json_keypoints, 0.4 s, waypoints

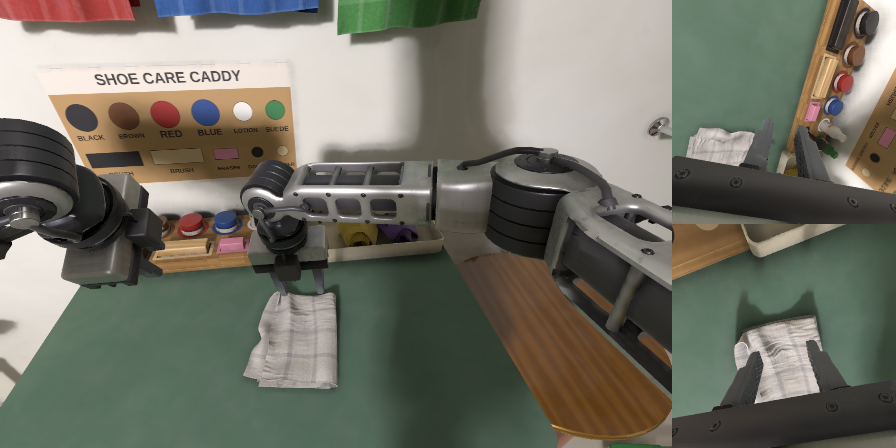R 506 -23 847, 11 -13 -99, -18 -98 11, 52. L 479 170 970, 50 -3 -87, 87 -4 50, 26. Base. Head -10 37. Camera 126 -15 1264, 79 -14 -60, -17 -98 0
{"right": {"points": [493.1, -7.5, 965.3, 512.9, 12.1, 843.1, 500.1, -58.3, 851.0]}, "left": {"points": [418.8, 172.6, 1073.9, 498.5, 168.6, 981.4, 458.7, 170.5, 958.5]}, "base": [0.0, 0.0, 0.000], "head": [-0.174, 0.646]}

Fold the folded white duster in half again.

{"right": {"points": [458.0, -48.2, 959.6, 469.3, -10.0, 840.8, 456.3, -80.7, 838.6]}}
